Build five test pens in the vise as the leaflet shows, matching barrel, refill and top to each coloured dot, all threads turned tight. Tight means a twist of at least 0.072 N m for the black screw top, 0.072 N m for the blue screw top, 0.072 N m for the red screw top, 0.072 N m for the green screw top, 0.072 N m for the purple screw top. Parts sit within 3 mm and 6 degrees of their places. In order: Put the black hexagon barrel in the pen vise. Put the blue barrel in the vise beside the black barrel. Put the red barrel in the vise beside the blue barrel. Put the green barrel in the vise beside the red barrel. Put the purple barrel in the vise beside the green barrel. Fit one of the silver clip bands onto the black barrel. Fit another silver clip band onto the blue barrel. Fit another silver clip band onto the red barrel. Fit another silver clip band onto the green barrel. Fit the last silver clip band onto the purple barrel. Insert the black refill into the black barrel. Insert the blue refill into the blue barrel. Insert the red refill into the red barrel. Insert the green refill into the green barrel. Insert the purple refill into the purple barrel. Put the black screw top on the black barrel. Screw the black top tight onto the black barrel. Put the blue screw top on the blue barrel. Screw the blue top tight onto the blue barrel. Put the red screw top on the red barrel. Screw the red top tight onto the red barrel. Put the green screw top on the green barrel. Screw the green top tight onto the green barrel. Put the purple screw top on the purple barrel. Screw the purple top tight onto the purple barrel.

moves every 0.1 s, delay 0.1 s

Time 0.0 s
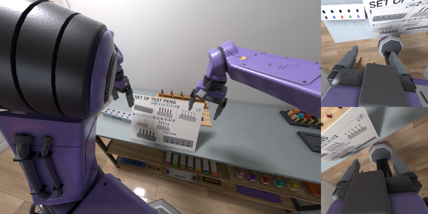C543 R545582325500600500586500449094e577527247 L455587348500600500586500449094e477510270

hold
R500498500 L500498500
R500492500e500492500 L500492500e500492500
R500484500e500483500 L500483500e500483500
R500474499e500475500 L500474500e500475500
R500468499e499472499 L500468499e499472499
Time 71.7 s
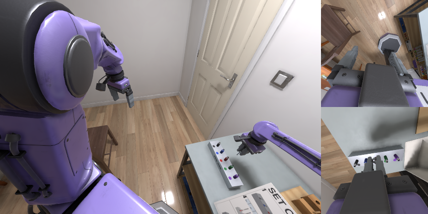C543 R613653319500600499514499401013e615576241 L455587348500600500586500449094e471508269

R464504551501502500500e456513547
R473509538
R483512523
R493509511
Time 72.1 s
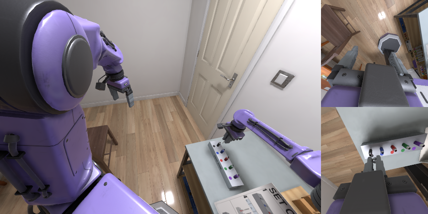C543 R602654335500600499512499401013e602580254 L455587348500600500586500449094e471507269

hold
R501501500
hold
hold
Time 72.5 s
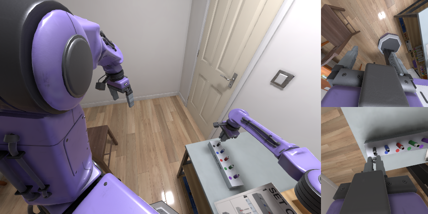C543 R600656337500600500512500401013e600581255 L455587348500600500586500449094e471507270

R500509500
R500518499
R501524499
R503522500
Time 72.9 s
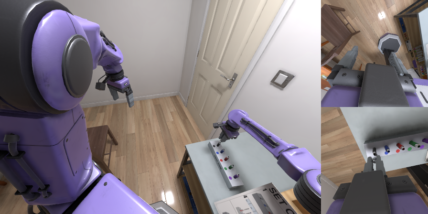C543 R600659337500600500512500401013e599583256 L455587348500600500586500449094e471507269

R503518500
R502515500
R501509500
hold
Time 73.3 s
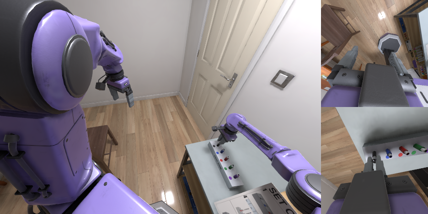C543 R601665337500600500512500401013e598586256 L455587348500600500586500449094e471507269

hold
hold
R500505500
R500509500
hold
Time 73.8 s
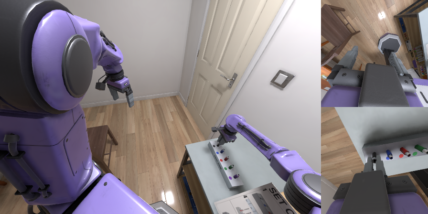C543 R601667337500600500512500401013e597587257 L455587348500600500586500449094e471507269

R500505500500500499500
hold
hold
hold
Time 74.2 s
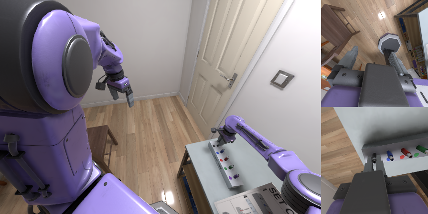C543 R601668337500600500512500401013e597587257 L455587348500600500586500449094e471507270

R500502500500500500519
hold
hold
R500499500
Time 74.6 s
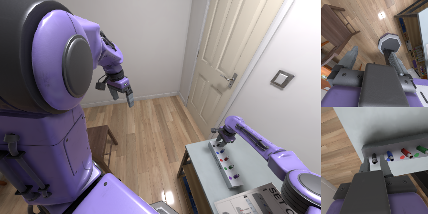C543 R601669337500600500512500401032e596587257 L455587348500600500586500449094e471507269

R500496500
R500485500
R502472498e513486492
R509460487
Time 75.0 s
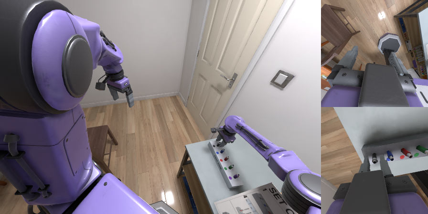C543 R601666337500600500512500401032e598585256 L455587348500600500586500449094e471507269

R517457472
R526468456500499501500
R532483445e547480450
R536496439499498501500e543489444
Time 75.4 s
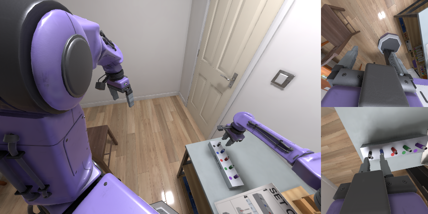C543 R607654328501600501512501401032e612576244 L455587348500600500586500449094e471507269

R538500438e538495441
R538501438499498500500e532497441
R538501438499498500500e526496442
R537501437e521497442
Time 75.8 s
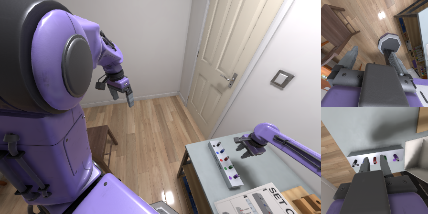C543 R619653307500600501514501401032e624574224 L455587348500600500586500449094e471507269

R537501437499498500500e517500439
R537501437e512501440
R538501437499498500500e508503440
R538501438e504505442
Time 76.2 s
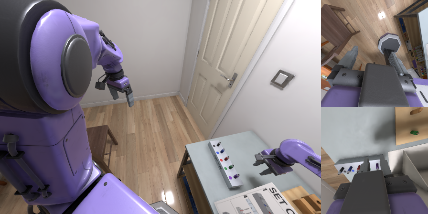C543 R631653287501600501517501401032e629574204 L455587348500600500586500449094e471507269

R537501438499498501500
R537502438
R538501438499498500500
R537501438499498500500
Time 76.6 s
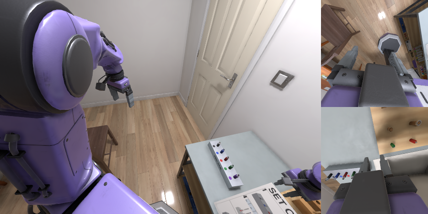C543 R644654266500600501518501402032e628576185 L455587348500600500586500449094e471507270

R537501438499498500500
R537502438
R536505441499499500500
R529522452499499500500
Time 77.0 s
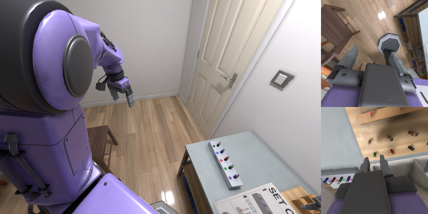C543 R656655246500600501520501402032e624578170 L455587348500600500586500449094e471507270

R521538466
R511546482
R505540492
R501525498
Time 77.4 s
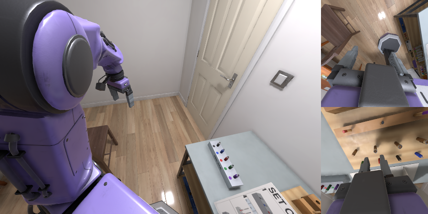C543 R663666235499600500521500402032e623579169 L455587348500600500586500449094e471507270

R500512500
R499503500501500499500
hold
hold
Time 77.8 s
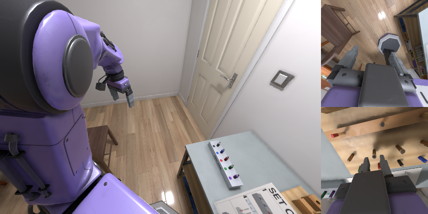C543 R663671234500600500521500402032e624579170 L455587348500600500586500449094e471507270

hold
R501506501
R501513501
R500518500
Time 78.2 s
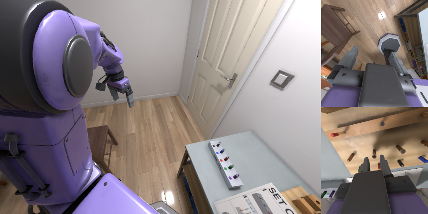C543 R664672234500600500521500402032e624579171 L455587348500600500586500449094e471507270

R500516500
R500511500
hold
hold
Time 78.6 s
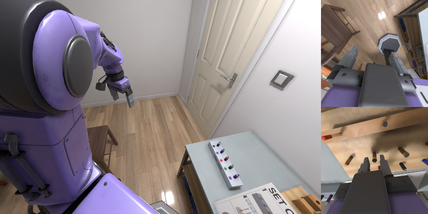C543 R664677234500600500521500402032e625580173 L455587348500600500586500449094e471507270

hold
R500500500500500500468
hold
hold
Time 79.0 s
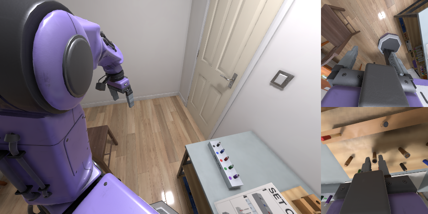C543 R664677235500600500521500402013e625580173 L455587348500600500586500449094e471507270

hold
R499497500
R499487500
R500472500
R500455501
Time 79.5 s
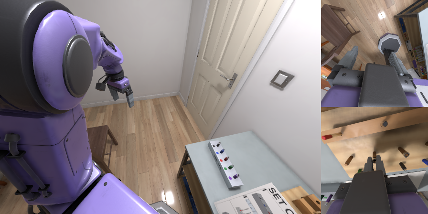C543 R663673235501600500521500402013e624579171 L455587348500600500586500449094e471507270

R498444503
R492441512
R484446523
R475461537499501501500
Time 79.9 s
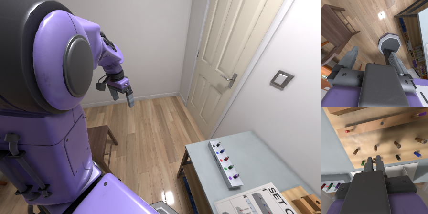C543 R662655238501600501521501402013e622579166 L455587348500600500586500449094e471507270

R468477548
R463491554499502501500e514494534
R461497556e514495539
R461500556500502500500e512497541
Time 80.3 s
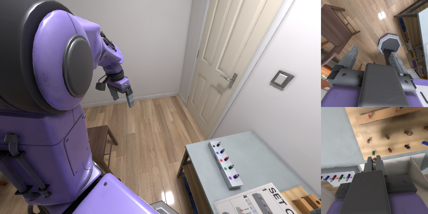C543 R650649254500600499519499402013e626576176 L455587348500600500586500449094e471507269

R461500556
R462500556501502500500
R462500556
R462500556501502500500
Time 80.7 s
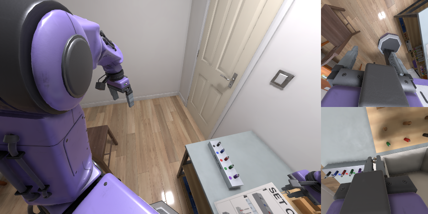C543 R638649273500600499517499402013e629574192 L455587348500600500586500449094e471507269

R461500556501502500500
R461500557e495496555
R462500556501502500500e491498557
R462500556e488501555
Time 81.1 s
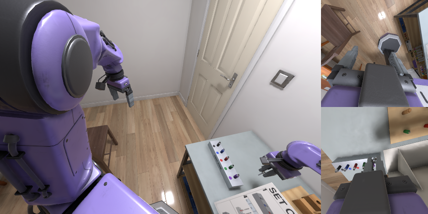C543 R625649292500600500515500401013e628572211 L455587348500600500586500449094e471507269

R462500556501502500500e483500557
R461500556e479501557
R462501556501502500500e475504555
R463502555e471507555
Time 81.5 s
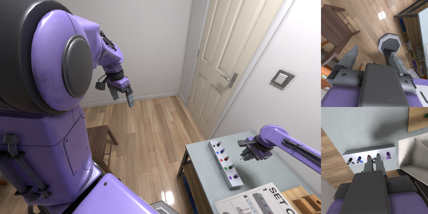C543 R612649310500600499514499401013e621572230 L455586348500600500586500449094e471507269

R465507551501502500500e469510550
R475515537
R485521522
R495518508
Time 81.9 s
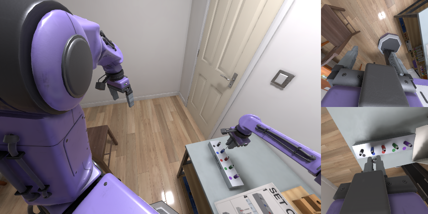C543 R602653324500600499512500401013e612576244 L455587348500600500586500449094e471507269

R500510502
hold
hold
hold
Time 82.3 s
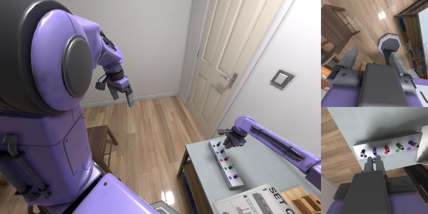C543 R602656325500600500512500401013e611577245 L455587348500600500586500449094e471507270

hold
R500509500
R501518499
R501524499
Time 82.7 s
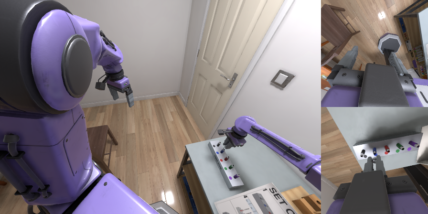C543 R602658325500600500512500401013e611578245 L455587348500600500586500449094e471507269

R502522500
R502518501e497511503
R502514500e499511500
R501509500
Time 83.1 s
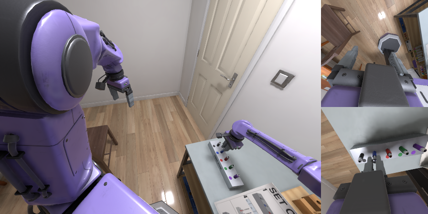C543 R603665325500600500512500401013e610581246 L455587348500600500586500449094e471507269

hold
hold
hold
R500504500
R500508500
